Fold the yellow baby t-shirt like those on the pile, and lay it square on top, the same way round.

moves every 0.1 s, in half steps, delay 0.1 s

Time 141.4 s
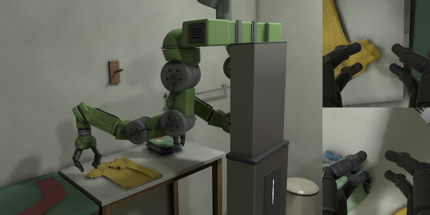C511 R518618627500600500481500402027t518479646i518521646m482521647r482479647e579583588 L409625574500600500415500448046t518531646i518469646m482469647r482531647e475575536

L506508502500462500500
L505508503500464500500
L505510503500464500500
L503508502502462501500
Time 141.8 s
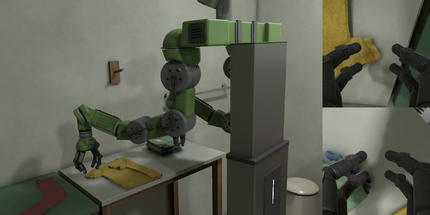C511 R518618627500600500481500402027t518479646i518521646m482521647r482479647e579583588 L410628575500600500432500426046t518531646i518469646m482469647r482531647e476574536

L504508501500462500500
L504508501500462500500
L506508502500464500500
L506512502500470500500
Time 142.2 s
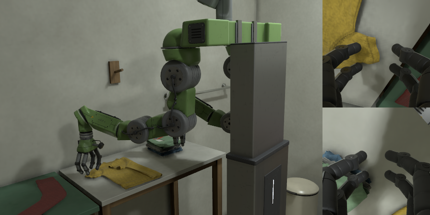C511 R518618627500600500481500402027t518479646i518521646m482521647r482479647e579583588 L410630575500600500456500410046t518531646i518469646m482469647r482531647e477574536

L503512502500478500500
L503514502
L504516501
L503514499
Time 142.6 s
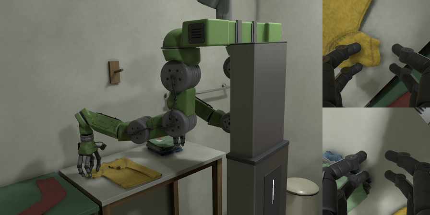C511 R518618627500600500481500402027t518479646i518521646m482521647r482479647e579583588 L411633576500600500468500405046t518531646i518469646m482469647r482531647e477574536

L503508499
L503504499
hold
hold
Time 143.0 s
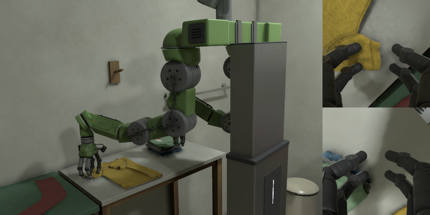C511 R518618627500600500481500402027t518479646i518521646m482521647r482479647e579583588 L411635576500600500468500405046t518531646i518469646m482469647r482531647e477575536

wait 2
L501500498
L501504498
L502508501
L502510501
L503510499
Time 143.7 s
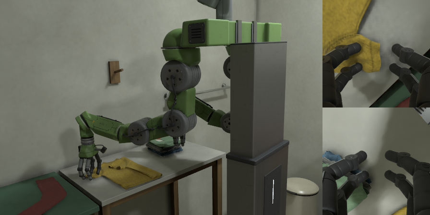C511 R518618627500600500481500402027t518479646i518521646m482521647r482479647e579583588 L411636576500600500467500405046t518531646i518469646m482469647r482531647e477576536

L501510498
L501512498
L502510497
L502508497i500499501
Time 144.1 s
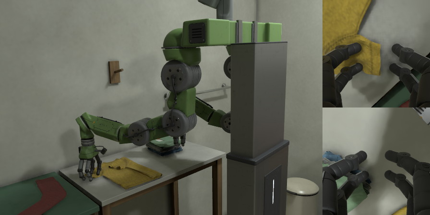C511 R518618627500600500481500402027t518479646i518521646m482521647r482479647e579583588 L411637576500600501467501406045t518531646i518469646m482470646r482531647e477576536

L501506498m500499501
Lt500499500i500500501m500501501r500498500
L504506501t500493499i500509499m500510499r500489498
L504506501t500484496i500521494m500521494r500477493
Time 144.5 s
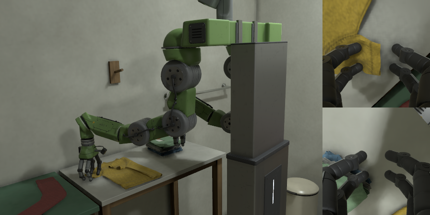C511 R518618627500600500481500402027t518479646i518521646m482521647r482479647e579583588 L411637576500600501467501406045t518531646i518470646m482470646r482531647e477576536

L503506502t500499500i500501500m500501500r500499500
L503502502t500500501i500499502m500498502r500503502
L503500502t500497501i500503501m500503501r500497501
L505506503t500484495i500520493m500520493r500478492
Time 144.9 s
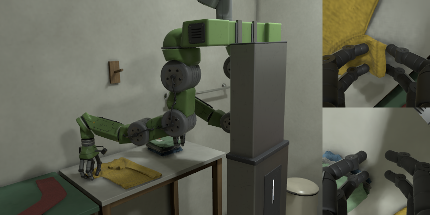C511 R518618627500600500481500402027t518479646i518521646m482521647r482479647e579583588 L411637577500600500467500405029t518524646i518479645m482480644r482522645e477576537

L505506503t500474489i500534483m500534483r500463481
L504504505t500473486i500536479m500535479r500464478
L504502505t500484493i500522489m500525487r500474486
L505504503t500483492i500523487m500527486r500473485
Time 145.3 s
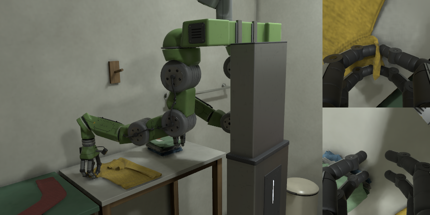C511 R518618627500600500481500402027t518479646i518521646m482521647r482479647e579583588 L412638578500600500467500405000t518509642i518494640m482491641r482508641e477576537

L505504503i500523487m500526486r500473486
L504506505t500479488i500528482m500531481r500468480
L504506505500500500500t500478488i500530481m500532480r500466479
L505506503m500533479r500466478
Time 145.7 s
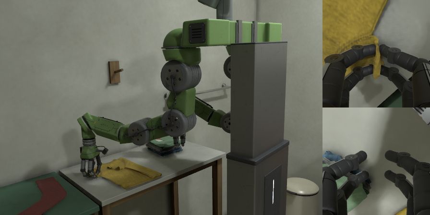C511 R518618627500600500481500402027t518479646i518521646m482521647r482479647e579583588 L412638579500600500468500405000t518509643i518494641m482492642r482508642e477576538

L505506503t500477487
L505506503i500530480
L505506503m500534478
L505506503
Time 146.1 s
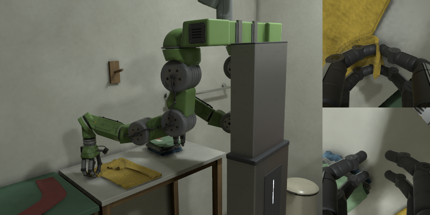C511 R518618627500600500481500402027t518479646i518521646m482521647r482479647e579583588 L412638580499600500468500405000t518510643i518495642m482492642r482508643e477576538

hold
hold
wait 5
L504496501500502500500
L508490503500504500500
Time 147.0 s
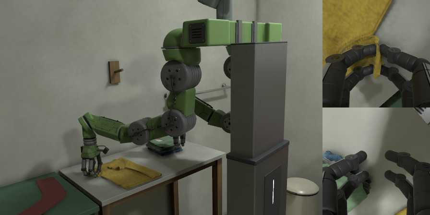C511 R518618627500600500481500402027t518479646i518521646m482521647r482479647e579583588 L412638580499600500468500405000t518510643i518495642m482492642r482508643e477576538

L511482505500506500500r500465477
L512472508498508499500t500476486i500531479
L512464508498510499500
L512464508500510500500m500535477r500465476
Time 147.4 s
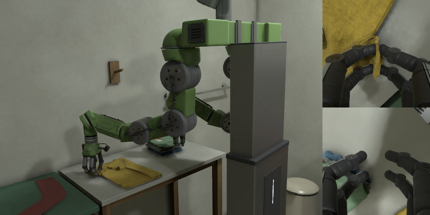C511 R518618627500600500481500402027t518479646i518521646m482521647r482479647e579583588 L414635582500600500464500407000t518510643i518495642m482492643r482508643e478575539

L512466508501508498500
L512468508501508498500
L513472509497512501500
L518476512495516504500
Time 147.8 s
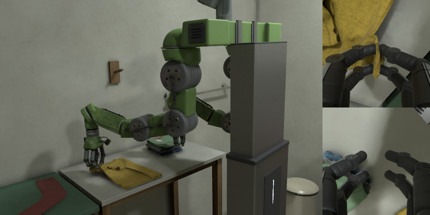C511 R518618627500600500481500402027t518479646i518521646m482521647r482479647e579583588 L416628583500600500458500409000t518509643i518494642m482492643r482508643e479573539

L522480517494520506500
L525484517492522504500
L524486518491522506500
L524486518491522506500
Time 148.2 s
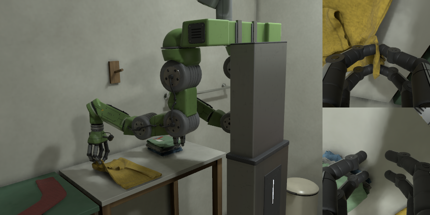C511 R518618627500600500481500402027t518479646i518521646m482521647r482479647e579583588 L420624586497600496446495416000t518509643i518494642m482492643r482508643e482572541

L524486518491522506500
L525488517490522508500
L527488518490522508500
L527488518491524506500
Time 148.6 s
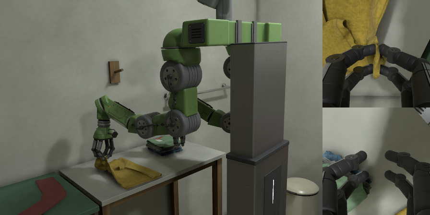C511 R518618627500600500481500402027t518479646i518521646m482521647r482479647e579583588 L425621590490599490433486427000t518509643i518495642m482492643r482508643e485572543

L526492519490524508500
L526498519487522508500
L527506521484522509500
L527510521483522508500
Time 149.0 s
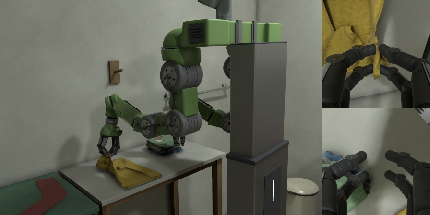C511 R518618627500600500481500402027t518479646i518521646m482521647r482479647e579583588 L430619594482597485423477440000t518509643i518495642m482492643r482508643e489573545

L527512521483522508500
L529514522482522509500
L529514522483522511500
L527514521483522511500
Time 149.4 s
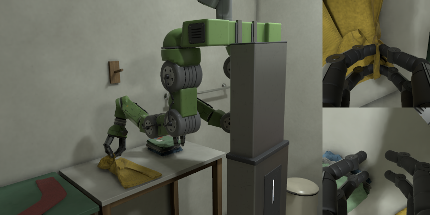C511 R518618627500600500481500402027t518479646i518521646m482521647r482479647e579583588 L435622599473593476417465457000t518510643i518495642m482492643r482508643e493574549

L525516517483522508500
L522518514483520508500
L518520512483516508500
L515520510483514508500
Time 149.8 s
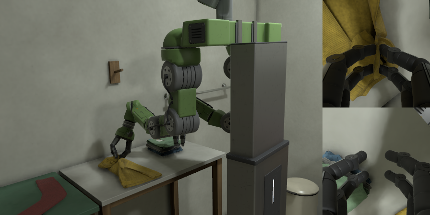C511 R518618627500600500481500402027t518479646i518521646m482521647r482479647e579583588 L440625603463588469414455476000t518510643i518495642m482492643r482508644e496576553

L513522509484514506500
L513520509486512507500r500464475
L513516506488510507500
L509512504492508504500
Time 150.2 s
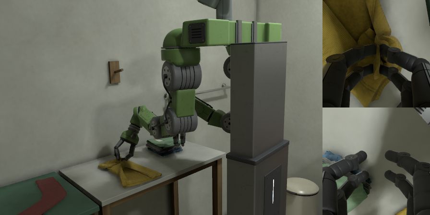C511 R518618627500600500481500402027t518479646i518521646m482521647r482479647e579583588 L442630605455581462415448490000t518510643i518495642m482492643r482508644e498578556

hold
L501500498498502499500
hold
L499500497500500500500
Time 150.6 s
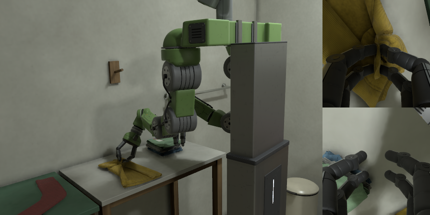C511 R518618627500600500481500402027t518479646i518521646m482521647r482479647e579583588 L443632606452579461416447495000t518510644i518495642m482492643r482508644e499578557

hold
L502502501499498504500
L502504501497498508500
L501506503496498509500
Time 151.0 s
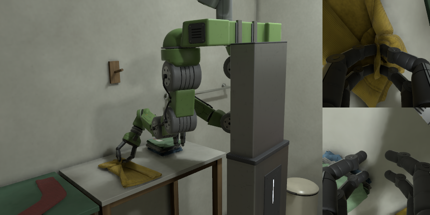C511 R518618627500600500481500402027t518479646i518521646m482521647r482479647e579583588 L443632606452578460416446495000t518510644i518495642m482492643r482508644e499578558

L501506503496496509500t500476486i500530480r500465476
L503502502498498506500t500483492i500521488m500525486r500474485
L503496499t500499499i500501500m500505498r500495497
Lt500510503i500486505m500489503r500511503
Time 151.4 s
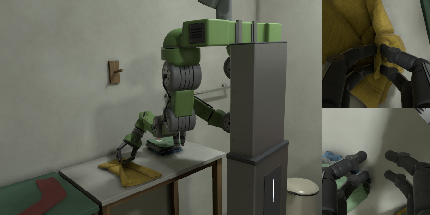C511 R518618627500600500481500402027t518479646i518521646m482521647r482479647e579583588 L443633606448574457420441495000t519510644i518495642m482492643r482508644e500578560

L501494498t500512503i500482505m500486503r500514503
L503494499t500511502i500483504m500485503r500515503
L503494499t500504500i500492501m500493501r500507501
L503494499i500498500r500502500
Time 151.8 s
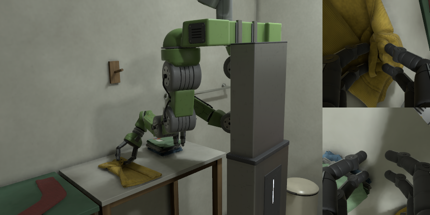C511 R518618627500600500481500402027t518479646i518521646m482521647r482479647e579583588 L443632607448574458420441495025t519521647i518480647m482480646r482520647e500578560

L503492499t500502500i500498500m500496500r500502500
L509484504503500495500t500506500i500494500m500493500r500506500
L516474508508500491500
L518470512511500488500i500496500m500497500
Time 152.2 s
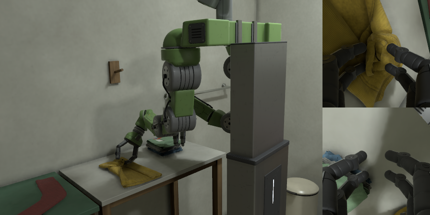C511 R518618627500600500481500402027t518479646i518521646m482521647r482479647e579583588 L444630607449575458419442495032t519524646i518476647m482476646r482524647e500577560

L518470512511500488500r500501500
L517468511511498488500
L518472509509498487500
L511482505506500492500
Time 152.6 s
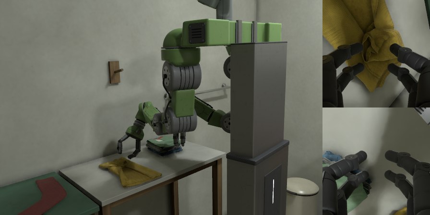C511 R518618627500600500481500402027t518479646i518521646m482521647r482479647e579583588 L448624610456582465414449490039t519528646i518472647m482472646r482528647e500574559

L504492501
hold
hold
hold
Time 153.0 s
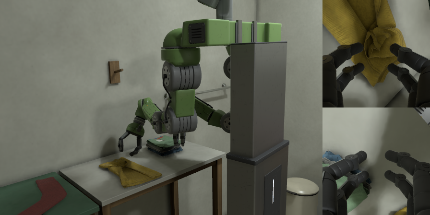C511 R518618627500600500481500402027t518479646i518521646m482521647r482479647e579583588 L450622611459585466412453489039t519528646i518472647m482472646r482528647e500573559

hold
L499500497
hold
hold
L499498497
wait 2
Le499508502
hold
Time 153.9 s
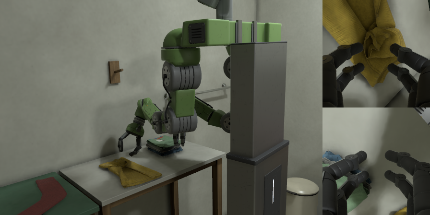C511 R518618627500600500481500402027t518479646i518521646m482521647r482479647e579583588 L450622611459585466412453489039t519528646i518472647m482472646r482528647e500573559

hold
L501496488502500497500
L499496476507498493500
L498494463511498488500
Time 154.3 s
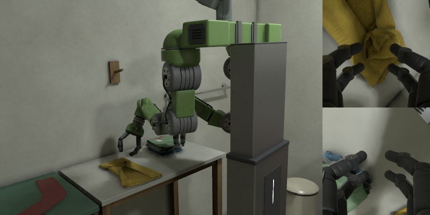C511 R518618627500600500481500402027t518479646i518521646m482521647r482479647e579583588 L450622610460586467412454488039t519528646i518472647m482472646r482528647e500574558

L497492455512498486500
L496490449513496484500
L496490449513496484500
L496490449514498486500
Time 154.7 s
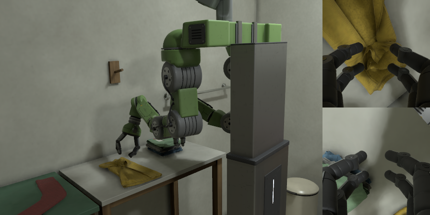C511 R518618627500600500481500402027t518479646i518521646m482521647r482479647e579583588 L449621601470592475408465483039t519528646i518472647m482472646r482528647e500576548

L496492449514498486500
L497492450513496484500
L497492450513496484500
Re500498500 L497494447512498486500e504508462
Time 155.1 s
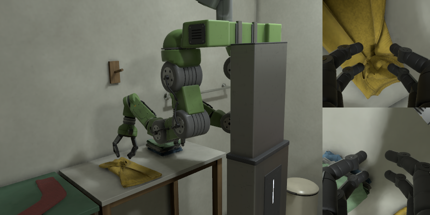C511 R518618627500600500481500402027t518479646i518521646m482521647r482479647e579583588 L448619591481597485405478478039t519528646i518472647m482472646r482528647e500577538

L499498444509498487500
L503504442507498490500
L504508440506498492500
L505510438506498492500
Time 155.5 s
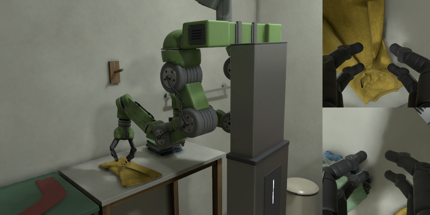C511 R518618627500600500481500402027t518479646i518521646m482521647r482479647e579583588 L448619579489599492404487475039t519528646i518472647m482472646r482528647e503578529

L505510438506498492500
L505510438504498493500
L503510437504498493500
L503510437504498493500
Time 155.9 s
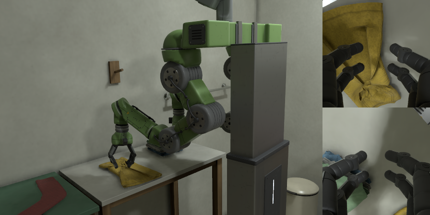C511 R518618627500600500481500402027t518479646i518521646m482521647r482479647e579583588 L449622566495600496404494474039t519528646i518472647m482472646r482528647e508580521

L501498498500500500500
hold
hold
hold
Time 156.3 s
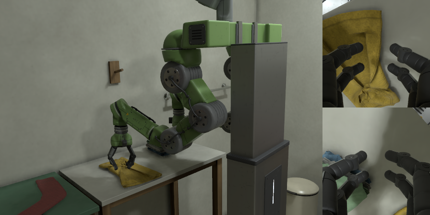C511 R518618627500600500481500402027t518479646i518521646m482521647r482479647e579583588 L449622564496600497404495474039t519528646i518472647m482472646r482528647e509580519

hold
hold
R501494498 L503494499
R501482498e500482500 L502482501e500484500
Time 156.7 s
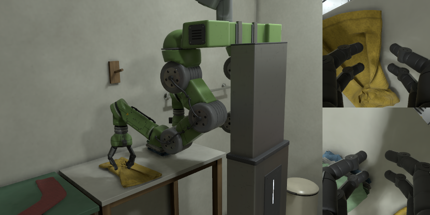C511 R518618627500600500481500402027t518479646i518521646m482521647r482479647e579583588 L449622564496600497404495474039t519528646i518472647m482472646r482528647e509580519

R501466498e500466500 L500466500e500468500
R503452499e500454500 L501452498e500456500
R503446499e500450500 L502446497e500452500
R501450498e499452502 L503450499e500452500
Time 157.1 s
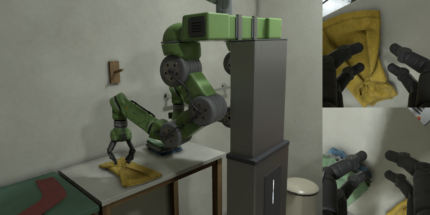C511 R518610627500600500481500402027t518479646i518521646m482521647r482479647e579577588 L449614564496600497404495473039t519528646i518472647m482472646r482528647e509574519

R501452498e500454500 L503452499e500454500
R501454498e500454500 L501454498e500456500
R503454499e500454500 L500454500e500454500
R503462499e500462500 L501462498e500458500
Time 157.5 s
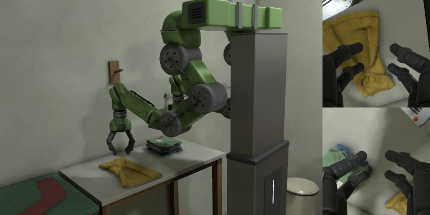C511 R518600627500600500481500402027t518479646i518521646m482521647r482479647e578566588 L449604564496600497404495474039t519528646i518472647m482472646r482528647e509564519

R501474498e503472499 L503474499e503470499
Re500488500
hold
Re500500500 Le501500498
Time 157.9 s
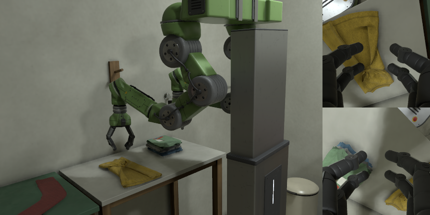C511 R518596627500600500481500402027t518479646i518521646m482521647r482479647e579560588 L449600564496600497404495474039t519528646i518472647m482472646r482528647e509558519

hold
hold
L502512494i500502499m500501500r500498499
L502526489501500498500t500496499i500508498m500507498r500492498
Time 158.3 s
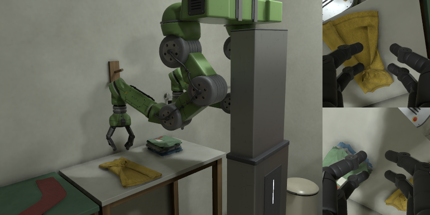C511 R518596627500600500481500402027t518479646i518521646m482521647r482479647e579560588 L449600564496600497404495474039t519528646i518472647m482472646r482528647e509558519

L502542482t500499500i500501500m500501500r500499500
L502552479504498498500t500496499i500505499m500505499r500495499
L503560478t500501501i500497501m500497501r500503501
L503560478502500497500m500498501
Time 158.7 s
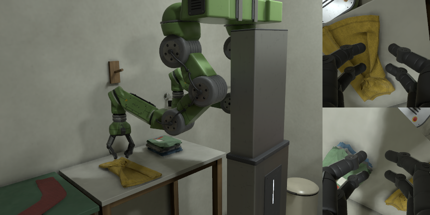C511 R518596627500600500481500402027t518479646i518521646m482521647r482479647e579560588 L449610561498600498404497473032t519525646i518477646m482476646r482523646e511562517

L503560478502500497500
L503560478
L503552481503498499500
L504544483
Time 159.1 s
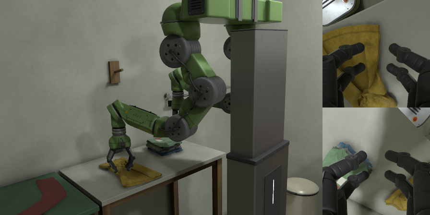C511 R518596627500600500481500402027t518479646i518521646m482521647r482479647e579560588 L450623557500600499404500472036t519527647i518474647m482474647r482526647e513567515

L504536486
L504530486
L505526489
L504524491
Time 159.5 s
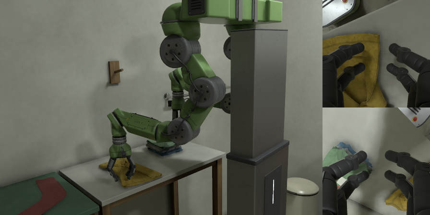C511 R518596627500600500481500402027t518479646i518521646m482521647r482479647e579560588 L450630554500600500404500472036t519527647i518474647m482474647r482526647e516569513

L504520493
L503514495
L502506497
hold
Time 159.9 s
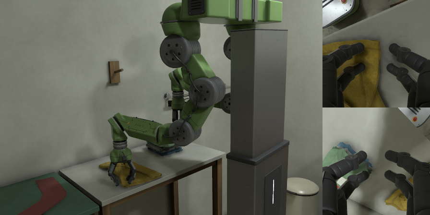C511 R518596627500600500481500402027t518479646i518521646m482521647r482479647e579560588 L451635553500600500404500472036t519527647i518474647m482474647r482526647e517571513

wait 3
L498500499
L494502498
hold
L498500499
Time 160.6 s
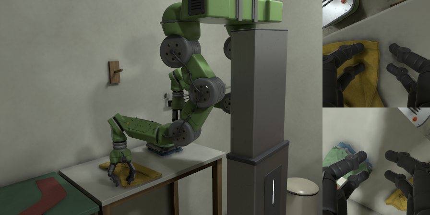C511 R518596627500600500481500402027t518479646i518521646m482521647r482479647e579560588 L450635553500600500404500472036t519527647i518474647m482474647r482526647e516571513

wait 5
L503498499
hold
hold
hold
L503502499
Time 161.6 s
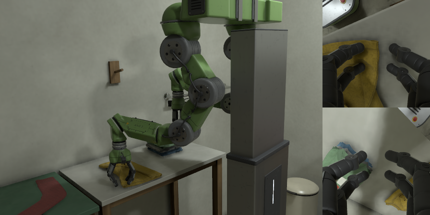C511 R518596627500600500481500402027t518479646i518521646m482521647r482479647e579560588 L450635553500600500404500472036t519527647i518474647m482474647r482526647e516571513

L503506499
L501510498
L500510500
L501510498
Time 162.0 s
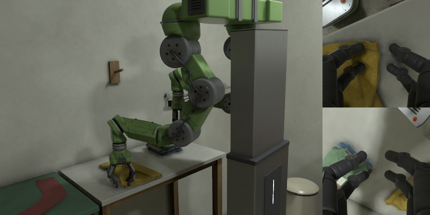C511 R518596627500600500481500402027t518479646i518521646m482521647r482479647e579560588 L450636553500600500404500472036t519527647i518474647m482474647r482526647e516571513

L501510498
hold
L501506498
Lm500499501
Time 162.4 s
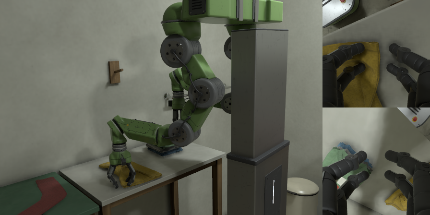C511 R518596627500600500481500402027t518479646i518521646m482521647r482479647e579560588 L450637553500600500404500472036t519527647i518474646m482474646r482526647e516571513

L501504498i500499501
L504504498t500499500i500500501m500501501r500498500
L506504499t500493498i500509498m500509498r500490497
L506504499t500498500i500501500m500502500r500498500
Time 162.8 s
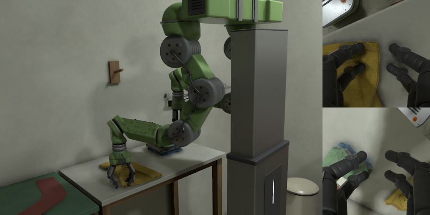C511 R518596627500600500481500402027t518479646i518521646m482521647r482479647e579560588 L450637553500600500404500472035t519526647i518475646m482475646r482525647e516571513

L506504499t500498500i500503500m500504500r500497500
L506502499t500490497i500513496m500514496r500487496
L507502500t500499500i500499501m500500501r500499500
L507502500t500497501i500501502m500502502r500498502
